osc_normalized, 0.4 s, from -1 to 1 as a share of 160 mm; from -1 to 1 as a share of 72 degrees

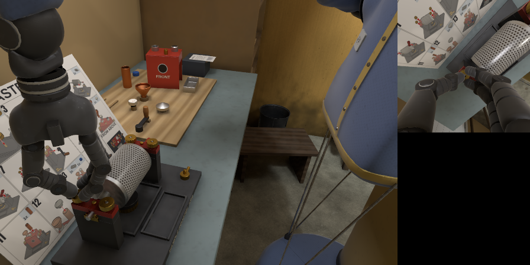R 679 372 952, 1 -1 -100, -82 -57 0, 0, tips 0 -9 173, 15 11 177, -15 12 177. Camera 420 673 1293, 13 -83 -55, -98 -18 3

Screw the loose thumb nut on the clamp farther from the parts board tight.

[0.002, -0.009, 0.000, 0.005, -0.002, -0.579, 1.00, 0.000, 0.000, 0.000, 0.000, 0.000, 0.000, 0.000, 0.000, 0.000]
